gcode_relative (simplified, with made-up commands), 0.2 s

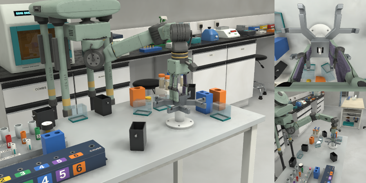R 792 69 926, -1 0 -100, 0 -100 0, 44. Base. Camera 1659 -730 1302, -79 54 -29, 58 82 -4

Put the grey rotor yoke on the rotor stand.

G91 G1 X0.0 Y0.1 Z-0.8 A0.0 B0.0 C0.0 S54.8
